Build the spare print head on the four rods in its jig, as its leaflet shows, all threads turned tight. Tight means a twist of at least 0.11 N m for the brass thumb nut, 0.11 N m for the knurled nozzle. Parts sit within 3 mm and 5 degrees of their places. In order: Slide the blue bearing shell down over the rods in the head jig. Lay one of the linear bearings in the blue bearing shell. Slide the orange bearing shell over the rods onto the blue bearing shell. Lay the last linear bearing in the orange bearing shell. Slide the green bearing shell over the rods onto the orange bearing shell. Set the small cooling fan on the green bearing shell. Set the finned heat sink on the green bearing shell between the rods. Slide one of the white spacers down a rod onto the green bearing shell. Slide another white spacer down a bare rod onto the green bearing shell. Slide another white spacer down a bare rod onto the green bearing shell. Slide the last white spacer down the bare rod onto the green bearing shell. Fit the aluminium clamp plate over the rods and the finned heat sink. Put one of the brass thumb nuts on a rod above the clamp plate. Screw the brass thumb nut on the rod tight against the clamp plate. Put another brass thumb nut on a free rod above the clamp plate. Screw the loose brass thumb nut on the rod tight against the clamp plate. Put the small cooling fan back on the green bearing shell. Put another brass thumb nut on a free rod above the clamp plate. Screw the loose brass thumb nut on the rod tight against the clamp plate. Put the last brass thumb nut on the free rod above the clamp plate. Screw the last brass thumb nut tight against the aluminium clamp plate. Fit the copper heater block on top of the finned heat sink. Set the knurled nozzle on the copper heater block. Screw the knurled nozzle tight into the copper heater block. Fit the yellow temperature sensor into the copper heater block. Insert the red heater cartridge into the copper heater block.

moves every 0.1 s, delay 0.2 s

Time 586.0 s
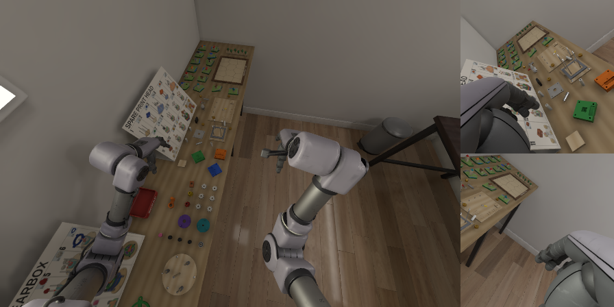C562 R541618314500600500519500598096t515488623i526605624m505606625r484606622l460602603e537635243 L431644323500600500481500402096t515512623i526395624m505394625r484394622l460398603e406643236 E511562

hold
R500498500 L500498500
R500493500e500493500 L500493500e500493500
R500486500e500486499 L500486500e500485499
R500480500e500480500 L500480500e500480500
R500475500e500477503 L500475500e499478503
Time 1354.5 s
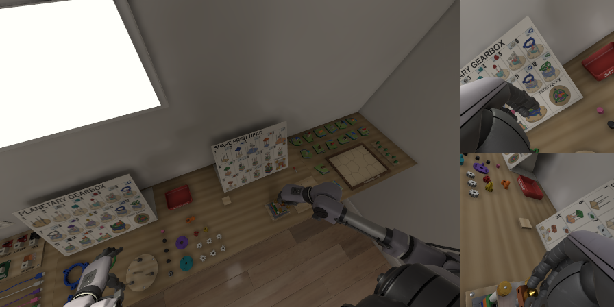C558 R564695302500600500408500539001t515538622i522562625m505546620r489540561l473538555e635617236 L405672239500600500547500412096t515512623i526395624m505394625r484394622l460398603e449648147 E472558

Rt503523489i498481492m500501501l500501498
Rt504524488i498480492r500501498l500501498
Rt502515494i499488496r500501499l500500499
Rt500502499i500498499m500500501r500500501l500500501
Rt500499500i500501500m500501500
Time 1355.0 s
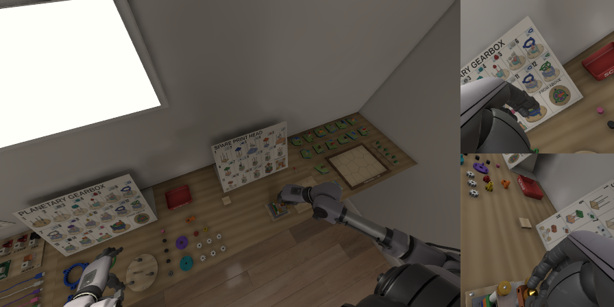C558 R564695302500600500408500539000t515539622i522563625m505546620r488542556l472539552e635617236 L405672239500600500547500412096t515512623i526395624m505394625r484394622l460398603e449648147 E472558

Rt500499500
Ri500501500m500502500
Rt500499500m500503501
Rt500496500i500504500m500506501
Rt500495500i500504500m500507502
Rt500498500i500504500m500507502
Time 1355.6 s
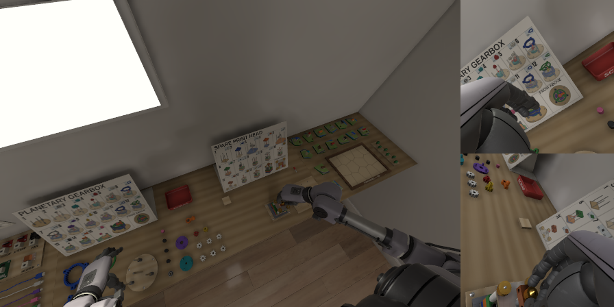C558 R564695302500600500408500539004t515536622i522565625m505547619r488541558l473539553e635617236 L405672239500600500547500412096t515512623i526395624m505394625r484394622l460398603e449648147 E472558

Ri500501500
Ri500499500m500504501
Ri500497500
Ri500497500
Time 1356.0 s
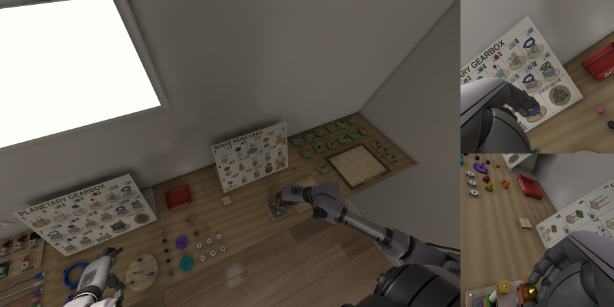C558 R564695302500600500408500539013t515533622i522569625m505553620r488541558l473539553e635617236 L405672239500600500547500412096t515512623i526395624m505394625r484394622l460398603e449648147 E472558

Ri500497500m500500501
Rm500499501
Ri500498500
Rm500498500
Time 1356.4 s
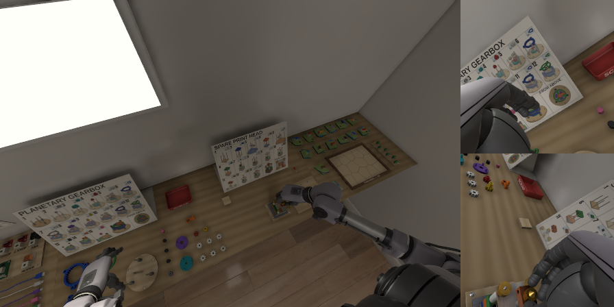C558 R564695302500600500408500539012t515533622i522565625m505555621r488541558l473539553e635618236 L405672239500600500547500412096t515512623i526395624m505394625r484394622l460398603e449648147 E472558

Rm500498499
hold
hold
R499500499m500499499
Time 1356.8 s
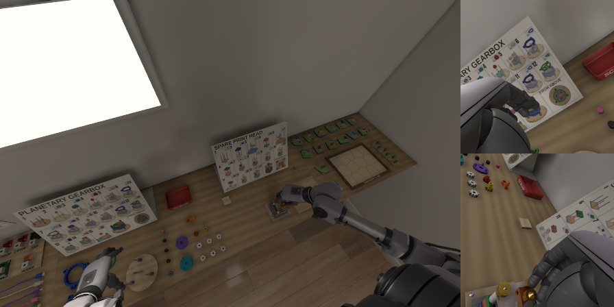C558 R564695302500600500408500539010t515533623i522564625m505553621r488541558l473539553e635618236 L405672239500600500547500412096t515512623i526395624m505394625r484394622l460398603e449648147 E472558

R499500498
hold
Rm500499500
R499500499
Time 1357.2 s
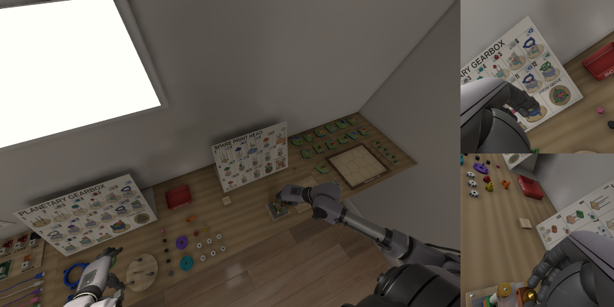C558 R564695302500600500408500539010t515533623i522564625m505552620r488541558l473539553e634618235 L405672239500600500547500412096t515512623i526395624m505394625r484394622l460398603e449648147 E472558

hold
hold
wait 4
R500501500i500501500m500501500r500499501l500499501
R501501501t500494501i500505500m500514503r500499504l500499503
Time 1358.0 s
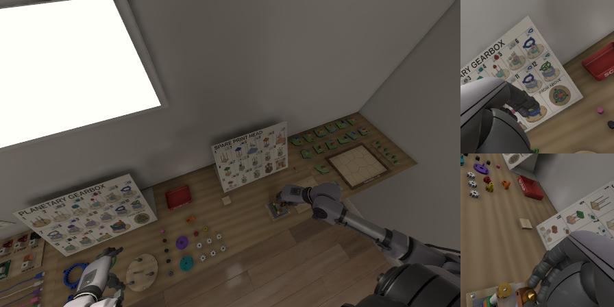C558 R563695302500600500408500539010t515533623i522564625m505552621r488541558l473539553e634618235 L405672239500600500547500412096t515512623i526395624m505394625r484394622l460398603e449648147 E472558

Rt500488501i501509500m500522504r500499506l500499504
R501500501t500487501i501509500m500524503r500500505l500499504
R501500502t500492501m500511502r500500504
Rm500502501l500500502
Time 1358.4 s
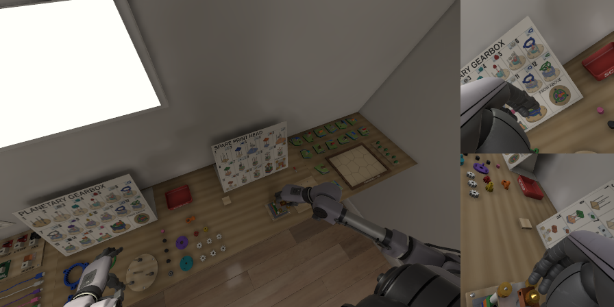C558 R564695302500600499408500539030t515525624i523571625m505569624r489540563l473538557e634618235 L405672239500600500547500412096t515512623i526395624m505394625r484394622l460398603e449648147 E472558

Rm500498500
Rm500498500
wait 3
R500500499t500504500i500497500m500497500
R500499498t500505500i499493500m500495500
Rt500505500i500495500m500495500
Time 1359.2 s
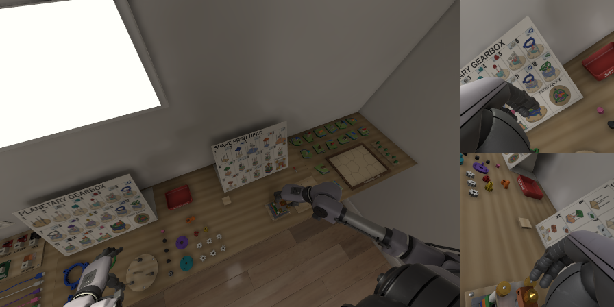C558 R564695302500600500408500539040t515519624i523574625m505574625r489540566l473538559e634618236 L405672239500600500547500412096t515512623i526395624m505394625r484394622l460398603e449648147 E472558

R499499499t500504500i500495500m500495500
R499500500501501500500t500504500i500496500m500495500
Rt500504500
R500500500500500500500t501510498i500495499m500495499l500500499
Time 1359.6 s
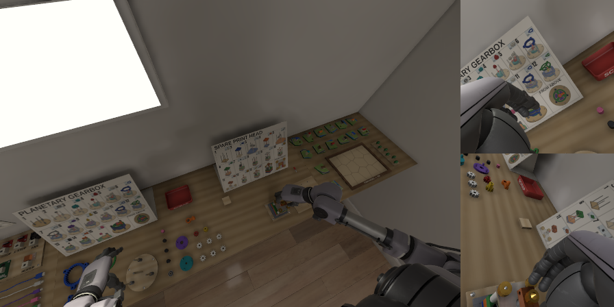C558 R564695302500600500408500539029t515525624i522568625m505568625r489540566l473538559e635617236 L405672239500600500547500412096t515512623i526395624m505394625r484394622l460398603e449648147 E472558

Rt500501500i500499500m500499500l500500501
Rt500504499i500498499m500498499l500500501
Rt500497501i500501501m500501501
hold
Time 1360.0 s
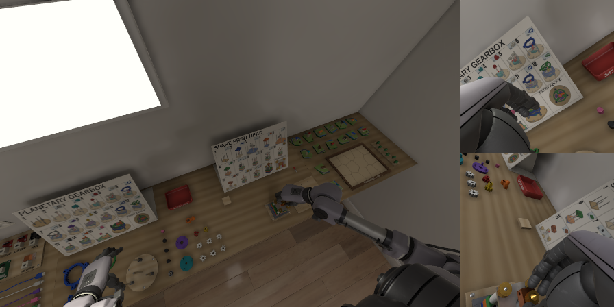C558 R564695302500600500408500539017t515531624i522563625m505563625r489540566l473538560e635618235 L405672239500600500547500412096t515512623i526395624m505394625r484394622l460398603e449648147 E472558

hold
Rt500501500i500498500m500498500
Rt500505500i499494500m500494500
Ri499493500
Rt500505500i499493500m500494500
Rt500501500i500496499m500498499l500500499
Rt500508497i500494497m500496497r500500499
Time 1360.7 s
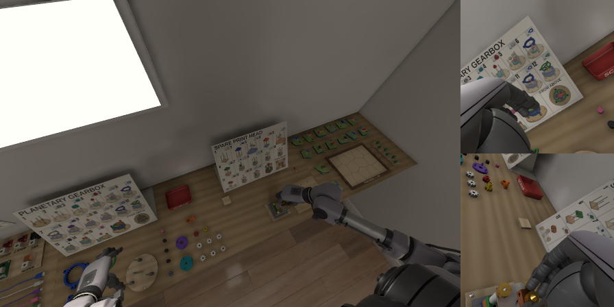C558 R564695302500600500408500539012t515533625i522561626m505560626r489540566l473538560e635618235 L405672239500600500547500412096t515512623i526395624m505394625r484394622l460398603e449648147 E472558

Rl500500498
Rt501510497i499493498m500495498r500500498l500500498
Rt501510497m500494498r500500497l500500498
Rt501511497i499492498l500500498
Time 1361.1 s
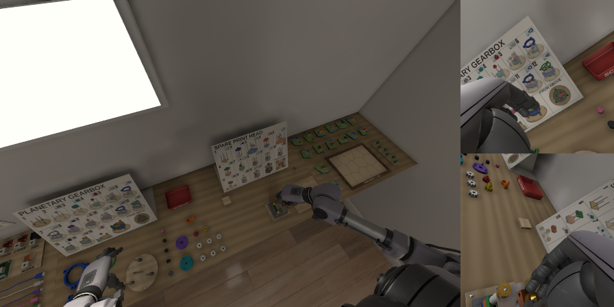C558 R564695302500600500408500539009t515534624i521558625m505558625r489540565l473538559e635618235 L405672239500600500547500412096t515512623i526395624m505394625r484394622l460398603e449648147 E472558

Rt501513497m500493498r500501498l500500498
Rt502514496i499492497r500501498l500501498
hold
R500500499500501500500t502516495i499491497m500492497r500501498l500501498
R500500500500507500500t502517494i499490497m500492496
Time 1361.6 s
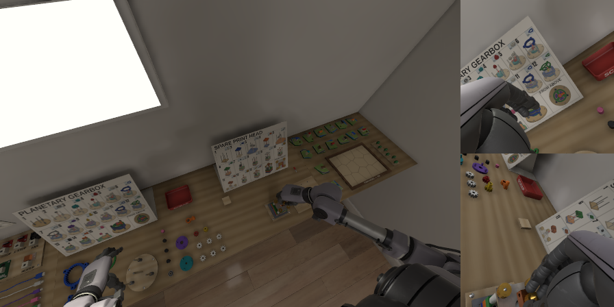C558 R564695302500600500408500539008t515534624i521557626m505557626r489541561l473538555e635618235 L405672239500600500547500412096t515512623i526395624m505394625r484394622l460398603e449648147 E472558

R500501500500514500500t502518493i499490496r500500498
R500501500500518500500t502519493i499489496m500491495l500500499
R500501499500518500500t502520492m500490495r500500499
R500501500500518500500t503521492i499489496
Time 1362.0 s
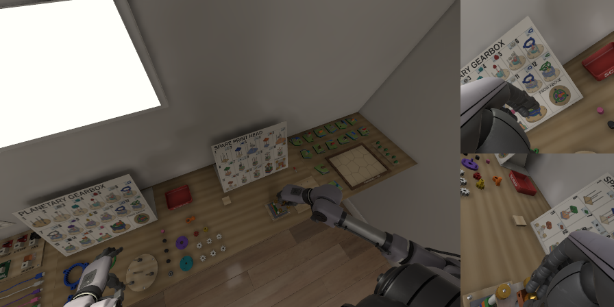C558 R564695302500600500413500548007t515535624i521557626m505557626r488542559l473539554e634619232 L405672239500600500547500412096t515512623i526395624m505394625r484394622l460398603e449648147 E472558

R500501500500517499500t504522492i499488496m500489495
R500500500500511499500t505523491i499488495m500488494
Rt507524490m500487494
Rt507526490i499488495
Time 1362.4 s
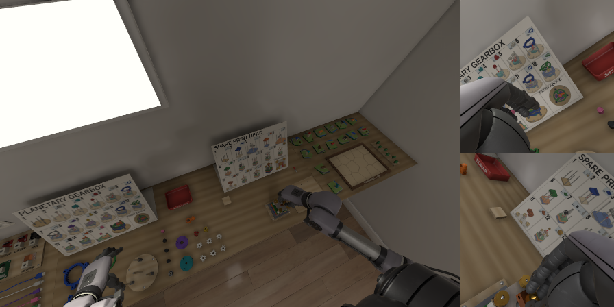C558 R563695302500600500428500570007t513535624i521556626m505558626r488542558l473539553e628626222 L405672239500600500547500412096t515512623i526395624m505394625r484394622l460398603e449648147 E472558

Rt508527489m500486493
hold
R500501500500505500500t508529487i499486494m500485492r500501499l500501499
R500501500500511500500
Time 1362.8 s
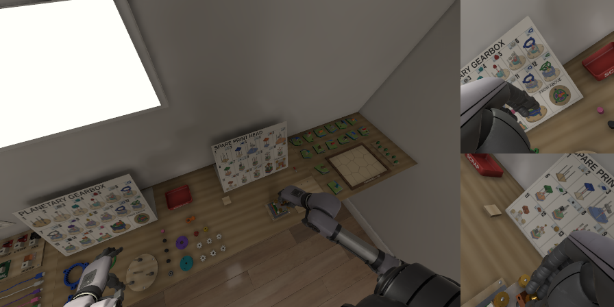C558 R563695302500600500430500572007t513535624i521556625m505558626r488542558l473539553e627626221 L405672239500600500547500412096t515512623i526395624m505394625r484394622l460398603e449648147 E472558

R500501500500510500500t508530486i499485494m500484492
R501501500500505500500t507531485m500483491r500500499
hold
Rt507532485i499484493l500500499
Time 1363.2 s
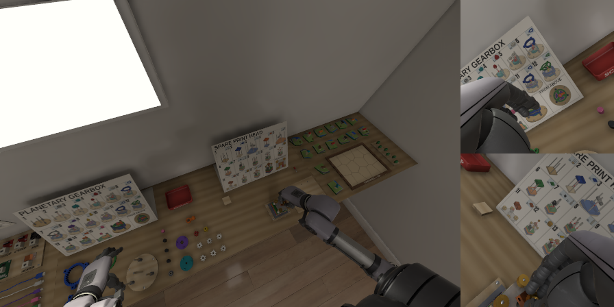C558 R563695302500600500439500579006t515536624i521555625m505558626r488543557l472540552e624629218 L405672239500600500547500412096t515512623i526395624m505394625r484394622l460398603e449648147 E472558

hold
R500501500500504500500
R500501500500509500500
R500501500500509500500
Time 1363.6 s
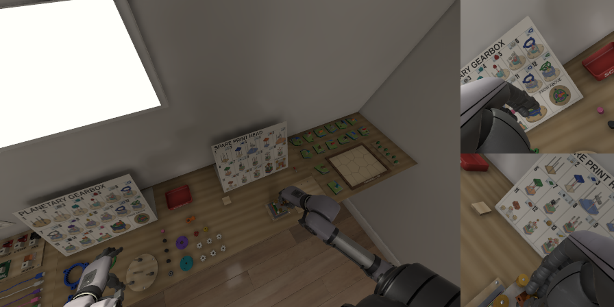C558 R563695302500600500439500579006t515536624i521555625m505558626r488543556l472540551e624629217 L405672239500600500547500412096t515512623i526395624m505394625r484394622l460398603e449648147 E472558

hold
Rm500482490
hold
hold
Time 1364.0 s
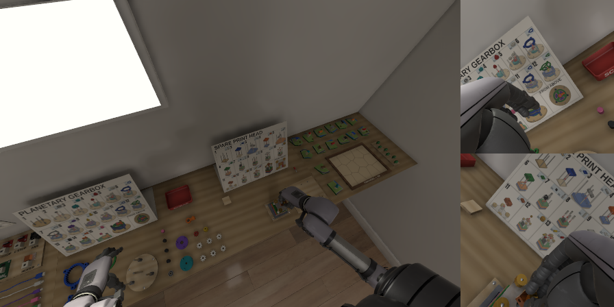C558 R563695302500600500447500585005t515536624i521555625m505558626r488543556l472540551e621632214 L405672239500600500547500412096t515512623i526395624m505394625r484394622l460398603e449648147 E472558

R501501500500503500500
R501501500500505500500
R500501500500505500500
hold
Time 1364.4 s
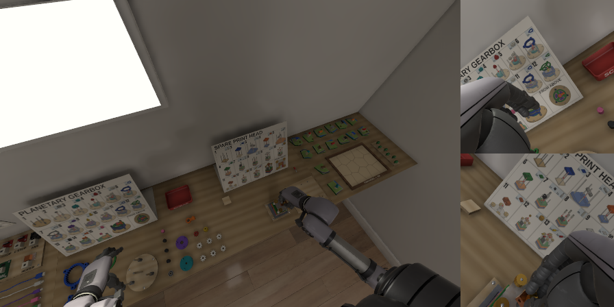C558 R563695302500600500449500586005t515536624i521555625m505558626r488543556l472540551e620632214 L405672239500600500547500412096t515512623i526395624m505394625r484394622l460398603e449648147 E472558

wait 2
Rt506526489i499488495m500485492
Rt502510497i500495499m500494498
Rt500499500i500501500m500501500
hold
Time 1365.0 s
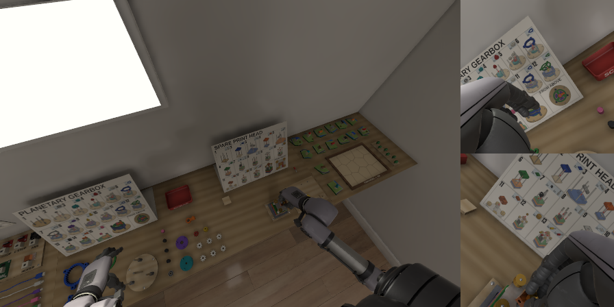C558 R563695302500600500452500588006t515536624i521555625m505558626r488543556l472540551e619633213 L405672239500600500547500412096t515512623i526395624m505394625r484394622l460398603e449648147 E472558

hold
Rt501500500i500501500m500501500
Rt501498500i500503500m500502500
Rt501494500i501508500m500506500r500499502l500499502
Ri501510500m500506500r500499505l500499504
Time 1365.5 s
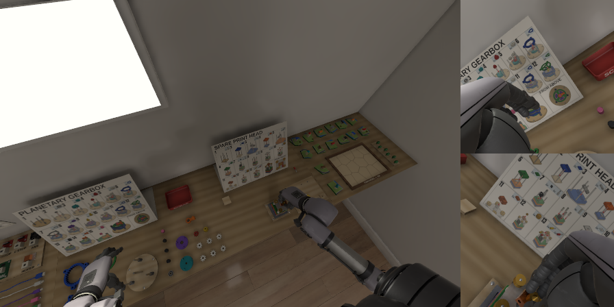C558 R563695302499600500452500588010t514533624i521557626m505560626r488543556l472540551e619633213 L405672239500600500547500412096t515512623i526395624m505394625r484394622l460398603e449648147 E472558

Rt500498500i501509499m500503499r500498506l501498505
Rr500499505l500499505
Ri500499500m500499500r500499504l500499504
Ri500497501r500500503
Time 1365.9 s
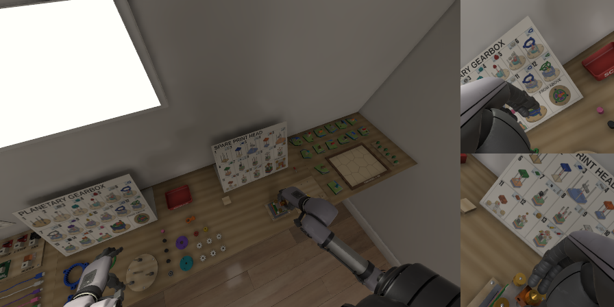C558 R563695302500600500452500588023t515528624i522566625m505566626r489541561l473538555e619633213 L405672239500600500547500412096t515512623i526395624m505394625r484394622l460398603e449648147 E472558

Rr500500502
Rl500500501
R500500500500501500500t500498500i500501500m500502500
R500499501500509500500t500495500i500505500m500505500
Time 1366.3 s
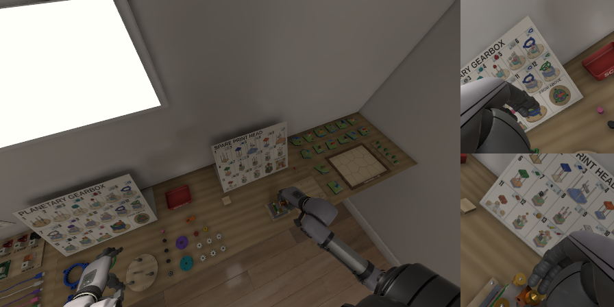C558 R563695302500600500452500588021t515529624i522565625m505565626r489540565l473537559e619633213 L405672239500600500547500412096t515512623i526395624m505394625r484394622l460398603e449648147 E472558

R500498501500518499500
R499500500500523500500
R499502499500523500500
R500504500500515499500
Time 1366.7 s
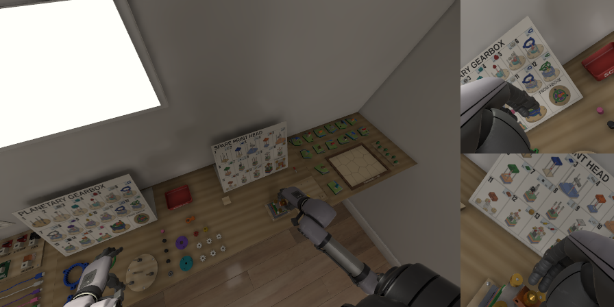C558 R563695302500600500464500593029t515525624i522569625m505569626r489540566l473537560e613636210 L405672239500600500547500412096t515512623i526395624m505394625r484394622l460398603e449648147 E472558

R500506500
R501506500
R500504500
R500503500
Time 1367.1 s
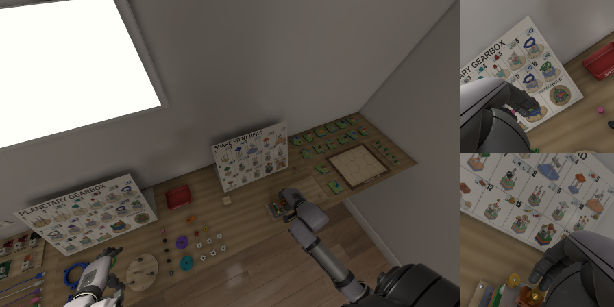C558 R563696302500600500486500599031t515524624i523570625m505570626r489540566l473537560e603641205 L405672239500600500547500412096t515512623i526395624m505394625r484394622l460398603e449648147 E472558

hold
hold
hold
Rt500503500i500497500m500496500
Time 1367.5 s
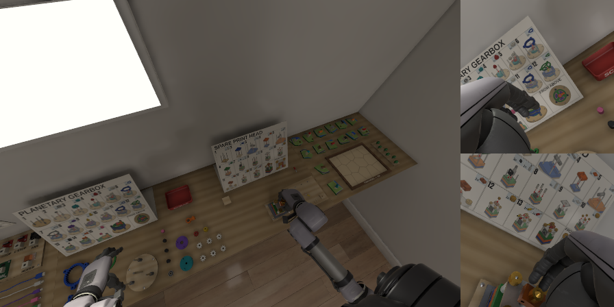C558 R563697302500600500485500599031t515524624i523570625m505570626r489540566l473537560e603642205 L405672239500600500547500412096t515512623i526395624m505394625r484394622l460398603e449648147 E472558

Rt500505500i500495500m500494500
Rt500505500i500495500m500494500
Rt500504500i499495500m500494500
Rt500504500i500495500m500494500
Rt500499500i499495500m500499499
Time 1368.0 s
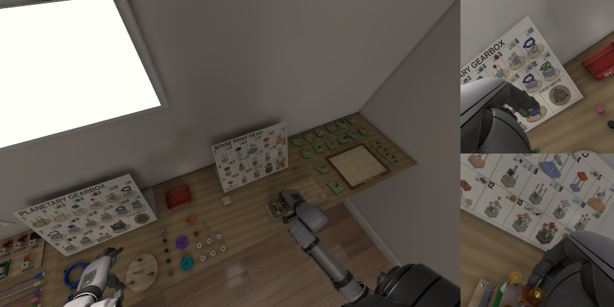C558 R563697302500600500485500599022t515529624i522566625m505565626r489540566l473537560e603642205 L405672239500600500547500412096t515512623i526395624m505394625r484394622l460398603e449648147 E472558

Ri499494500m500500499
Rt500507498i500497499m500495498
Rt501515496i500495497m500491497r500500497l500500498
Rt502521493i499492496m500489496
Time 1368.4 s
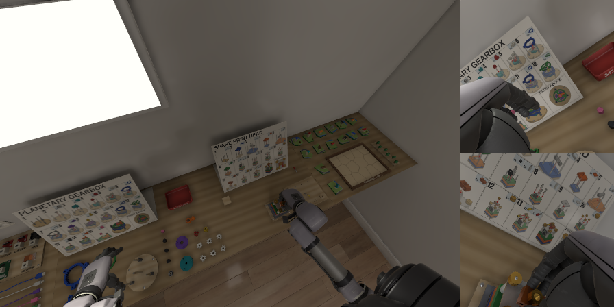C558 R563697302500600500485500599019t515528624i522561626m505563625r489540566l473537560e603642205 L405672239500600500547500412096t515512623i526395624m505394625r484394622l460398603e449648147 E472558

R500500500500498500500t502519494r500500497l500500497
R500500500500495500500r500500497
R500499500500492501500l500500498
R500499499500491501500r500500497l500500498
